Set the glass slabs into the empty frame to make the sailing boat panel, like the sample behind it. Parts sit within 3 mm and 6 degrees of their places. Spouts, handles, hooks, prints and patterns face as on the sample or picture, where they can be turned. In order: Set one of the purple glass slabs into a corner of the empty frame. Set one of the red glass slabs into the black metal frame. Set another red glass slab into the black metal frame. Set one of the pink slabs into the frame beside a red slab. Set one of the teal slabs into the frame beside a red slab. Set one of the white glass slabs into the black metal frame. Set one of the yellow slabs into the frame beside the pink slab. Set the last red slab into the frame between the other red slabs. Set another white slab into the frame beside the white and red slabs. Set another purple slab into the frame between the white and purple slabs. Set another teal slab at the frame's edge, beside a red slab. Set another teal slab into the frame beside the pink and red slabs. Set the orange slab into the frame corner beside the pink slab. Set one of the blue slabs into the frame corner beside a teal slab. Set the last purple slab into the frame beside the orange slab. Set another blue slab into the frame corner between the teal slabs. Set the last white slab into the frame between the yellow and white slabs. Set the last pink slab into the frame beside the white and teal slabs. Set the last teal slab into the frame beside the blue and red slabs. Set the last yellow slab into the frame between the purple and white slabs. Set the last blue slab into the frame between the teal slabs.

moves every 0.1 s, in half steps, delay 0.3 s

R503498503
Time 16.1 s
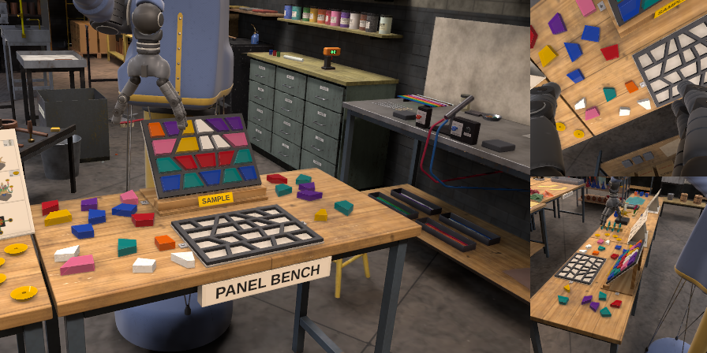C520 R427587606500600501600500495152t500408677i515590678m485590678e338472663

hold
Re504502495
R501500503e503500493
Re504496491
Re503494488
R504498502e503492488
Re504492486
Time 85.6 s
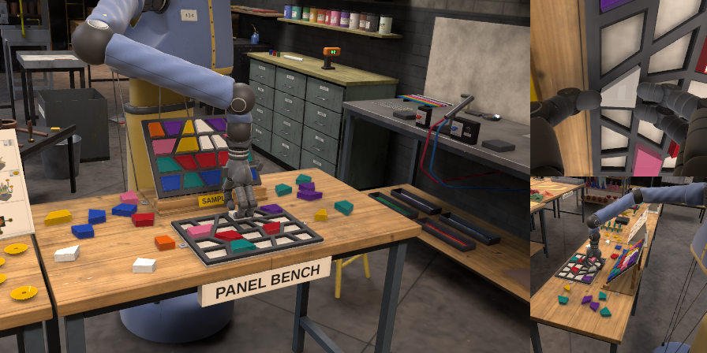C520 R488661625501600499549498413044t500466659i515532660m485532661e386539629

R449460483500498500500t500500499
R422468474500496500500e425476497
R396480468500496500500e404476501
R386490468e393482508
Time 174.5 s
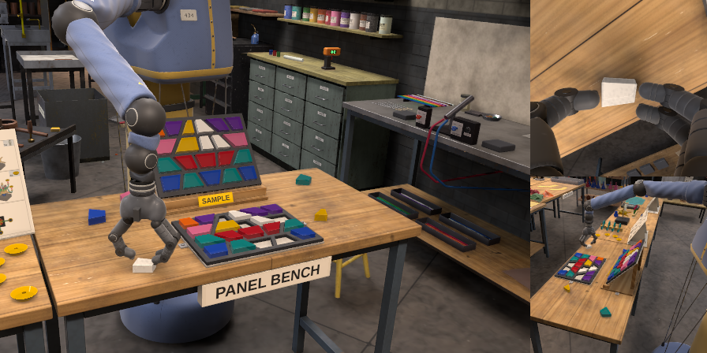C520 R436662547502600500599498489046t500465659i515534660m485534661e375528627

R500496504
hold
Rt500503500i500495500m500497500
Rt500510500m500490500
Ri500495500m500494500
Rt500502500i500499500m500494500
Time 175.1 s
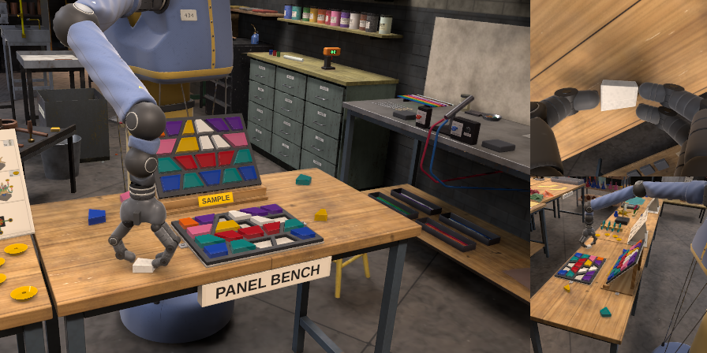C520 R436663547502600500599498489046t500465659i515534660m485534661e375529627

Rt500503498i500497499m500497498
Rt500506496i500494498m500494497
Rt500510495i500492497m500492496
hold
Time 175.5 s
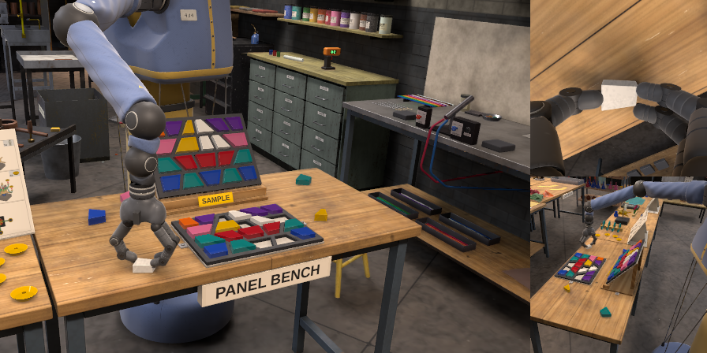C520 R436662547502600500599498489039t500469660i515530660m485530661e375529627

Rm500491496
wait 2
R498488504
R500478504
R505464509500494500500
R513454516500484500500
R527450535500462500500
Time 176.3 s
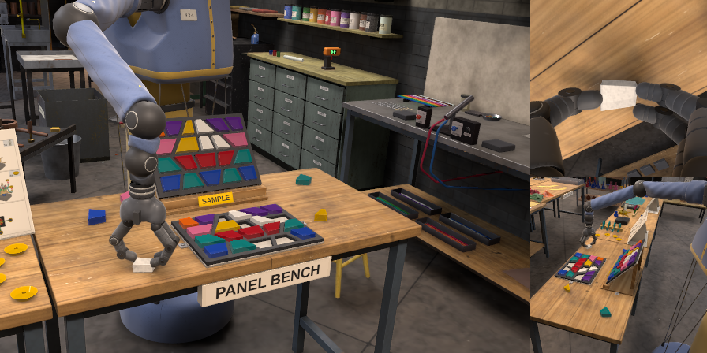C520 R436661547502600500599498489039t500469660i515530660m485530661e374528627

R547454554500442500500
R568468576500428500500e519466495
R580480589502420501500
R586488596502416501500
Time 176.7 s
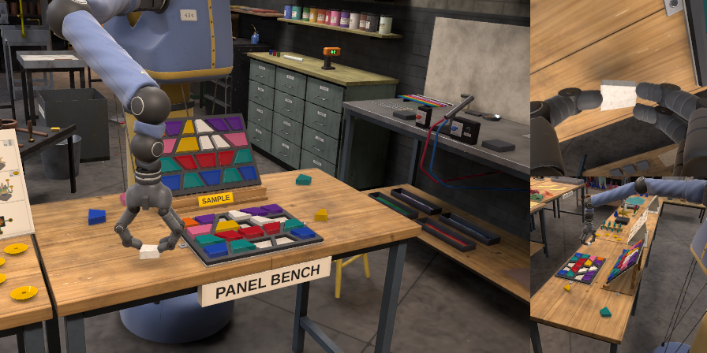C520 R442652553502600500599498516039t500469660i515530660m485530661e371521627

R584494595502418501500
R585498598502416501500
R586496596502416501500e563484500
R588494597500416500500e566478502
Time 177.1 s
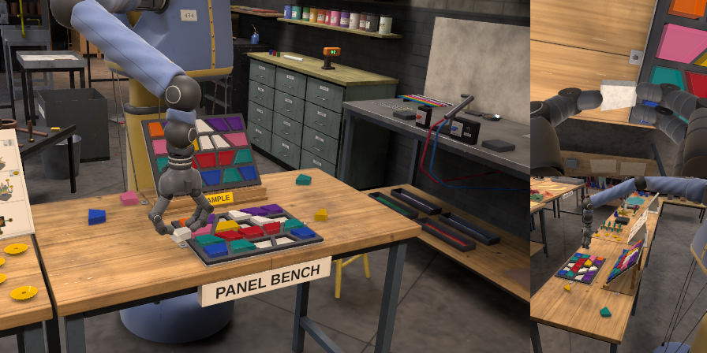C520 R460650572501600501572498570039t500469660i515530660m485530661e376515626

R587496599500416500500e571484501
R584498600502416501500e576486504
R582500595502418501500e580486505
R572506582502424501500
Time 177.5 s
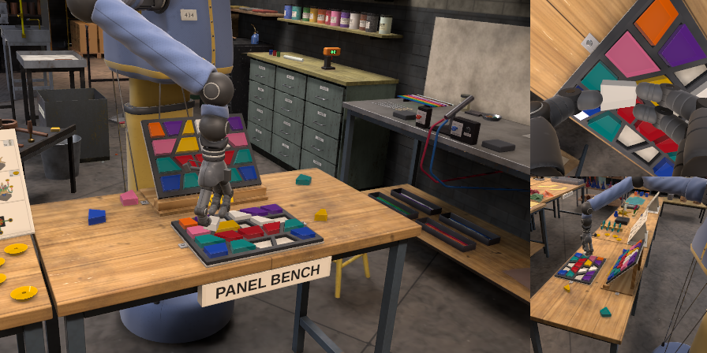C520 R480650595500600501509499600039t500469660i515530660m485530661e389510626

R556510564500434500500
R534512542501454498500
R517508522501476498500
R505502509501490498500
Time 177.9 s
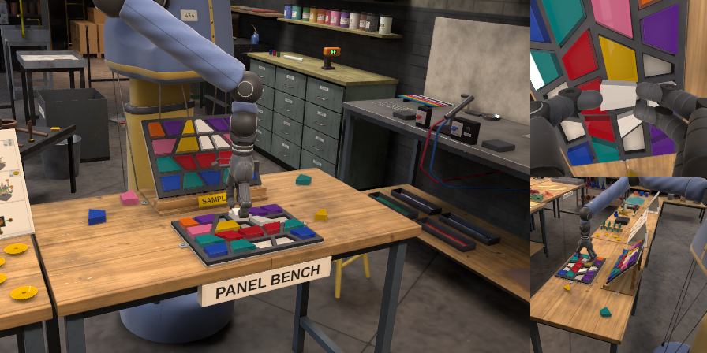C520 R493652610499600501461498592039t500469660i515530660m485530661e404507627

hold
hold
hold
R501504503
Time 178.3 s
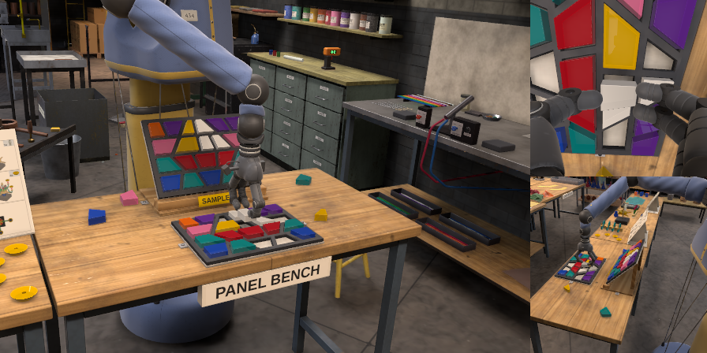C520 R496654612499600501450498587039t500469660i515530660m485530661e406507628

R501512503
R499516502
R499516502
R499516502t500511494m500492497
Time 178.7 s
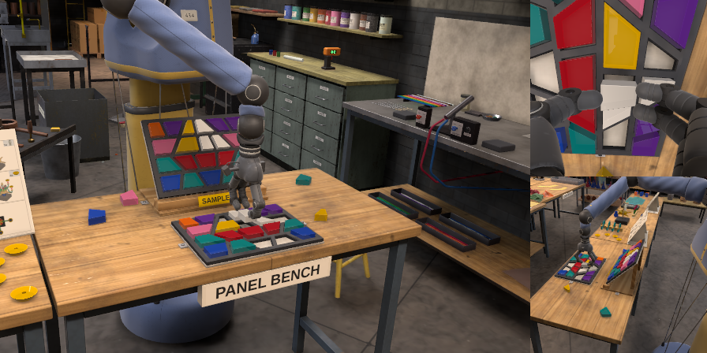C520 R496655612500600502451498587039t500469660i515530660m485530661e407508628

R498516504
R498512504
R499508502
hold
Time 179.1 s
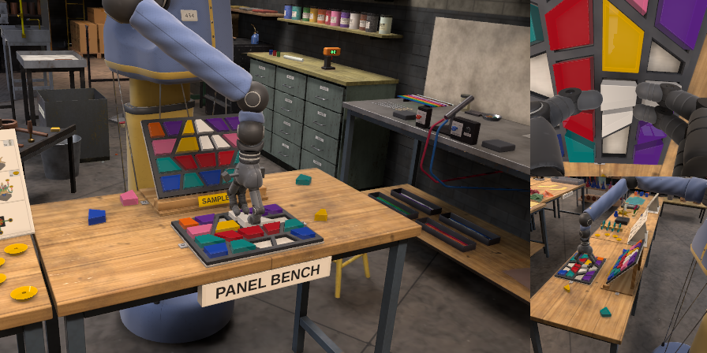C520 R496659612499600502451498587039t500469659i515530660m485530661e408511628

hold
hold
R499500502t500505498i500496499m500495498
Rt500500501i500499500m500499500
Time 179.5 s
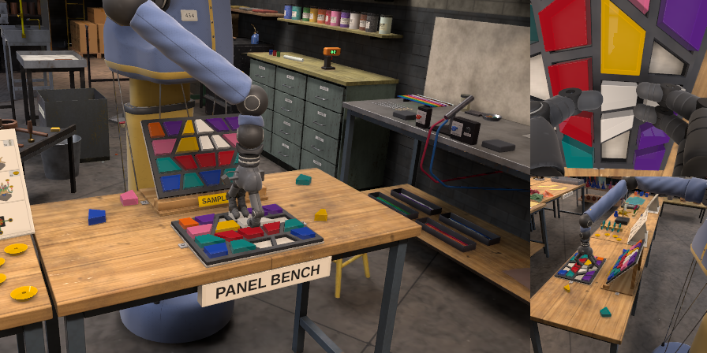C520 R496661612500600501451499587039t500469659i515530661m485530661e408512628

Rt500498500i500501500m500501500
Rt500497500i500503500m500503500
R501490503t500496500i500504500m500504500
R499478502
R487466501499494502500t500497500e496476498
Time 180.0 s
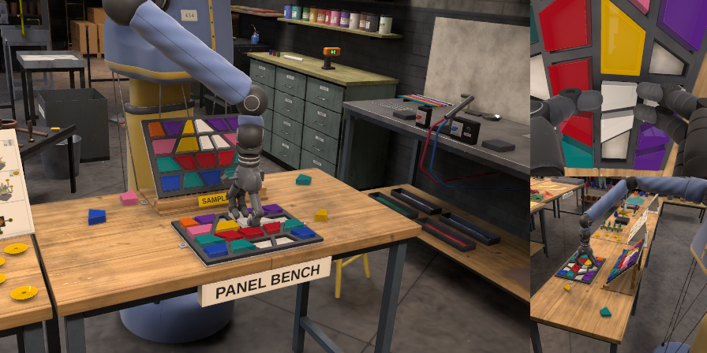C520 R496661612500600501451499587039t500469659i515531661m485531661e408512628

R470460499501486503500t500499500i500500499m500501499e481474494
R441460495502474501500m500500499e437492489
R411468491500466500500e410494488
R387480490500460500500
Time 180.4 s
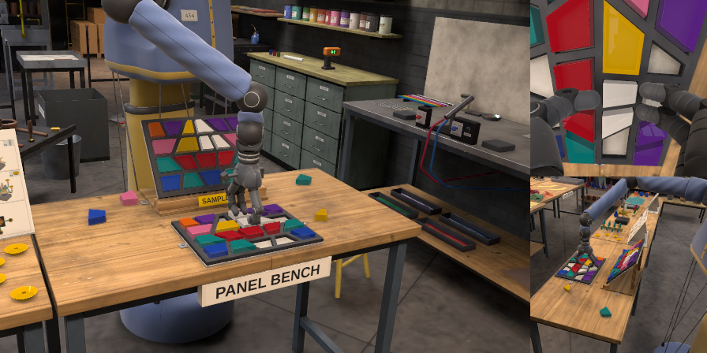C520 R493655611499600501446498584047t500465659i515534661m485534661e405507627

R377490494499456502500
R373494499501454503500
R374496506502456501500
R373498514501456503500e393484508
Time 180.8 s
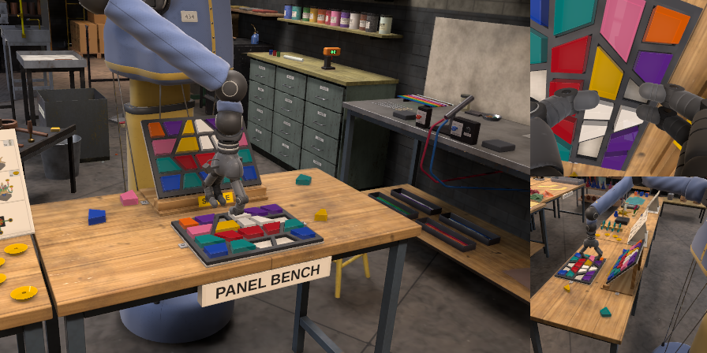C520 R474651609499600501427499569046t500465659i515534660m485534660e383504626

R372498523499456502500e395484513
R375496530499456502500e393488518
R375498539501456503500e386496524
R379496547501456503500e384500530
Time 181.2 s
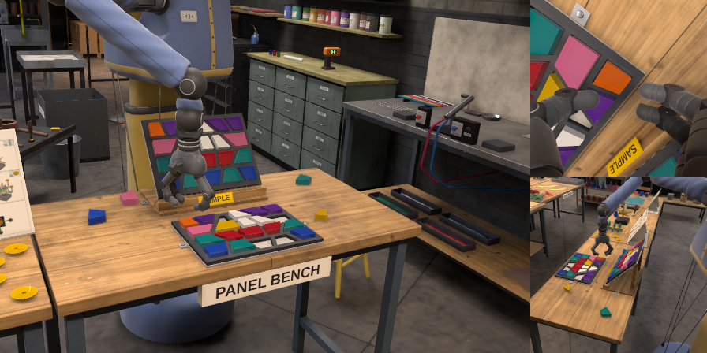C520 R446651611499600501409499540046t500465659i515534660m485534660e359499628

R382498555501456503500e389502534
R389508564501456503500e396512537
R396520574501456503500
R409524584502458501500e397546546
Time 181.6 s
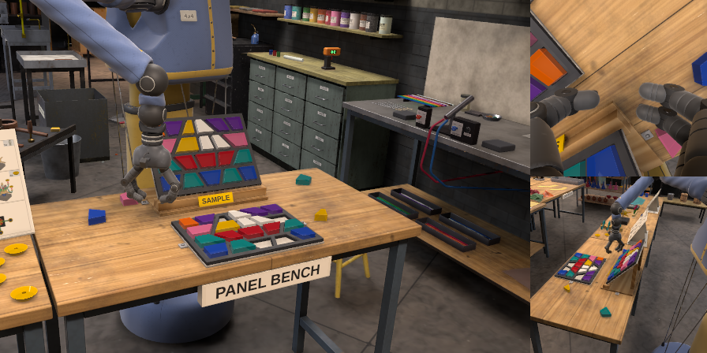C520 R420651620499600500400499508046t500465659i515534660m485534660e333499635

R428522591500458500500e411546543
R465514589499460502500e451536525
R508502579499464502500e492528503
R525498554502474501500
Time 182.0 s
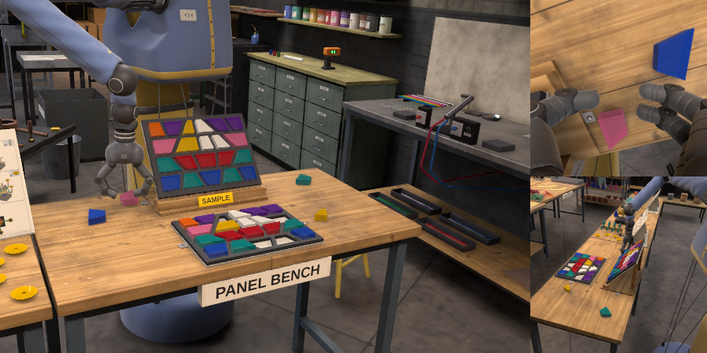C520 R397656639499600499404498472046t500465659i515534660m485534660e311506645

R522498524502486501500e506516496
Re496512500
R500498504
hold
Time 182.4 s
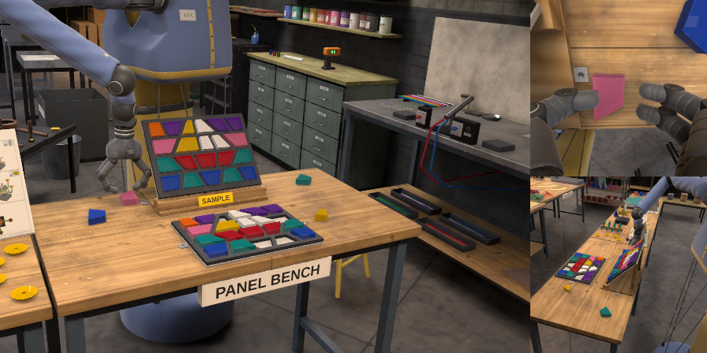C520 R399657650498600499411498454046t500465659i515534660m485534660e312510644

hold
R501496503
hold
hold
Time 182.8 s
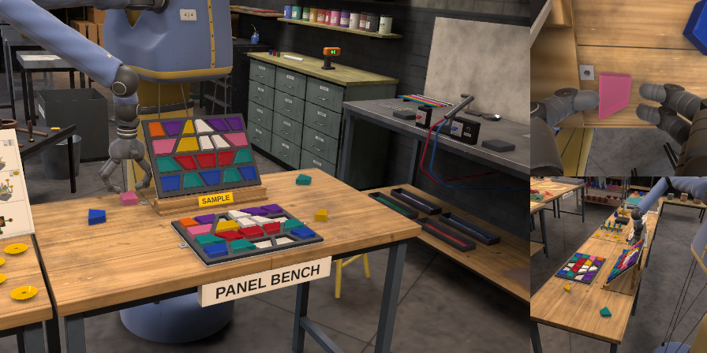C520 R400657651498600499412498453046t500465659i515534660m485534660e312511644

R502498501
hold
R501496503
hold
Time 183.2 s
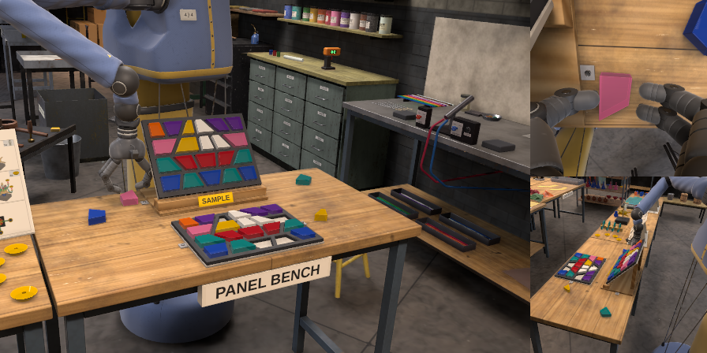C520 R400657650498600499412498453046t500465659i515534660m485534660e312511644

hold
R501500507
R501504509e497510503
R501510513500502500500e492518503
R501514513e495518502
